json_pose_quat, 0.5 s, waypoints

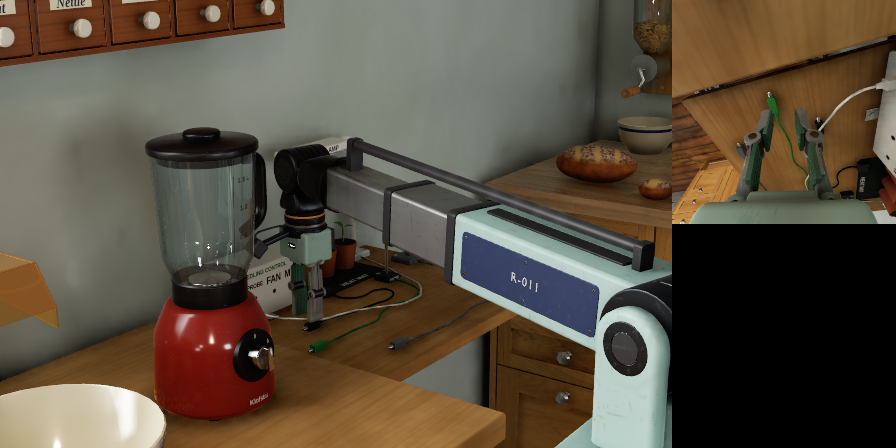R 725 -194 48, 1 0 -100, 97 -23 1, 27. Camera -327 1039 645, 60 -75 -27, -78 -62 -2
{"arm": {"position": [0.725, -0.194, 0.048], "rotation": [0.003, 0.783, 0.622, 0.001], "gripper": 0.027}}

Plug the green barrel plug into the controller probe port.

{"arm": {"position": [0.707, -0.194, 0.042], "rotation": [0.003, 0.723, 0.690, 0.001]}}
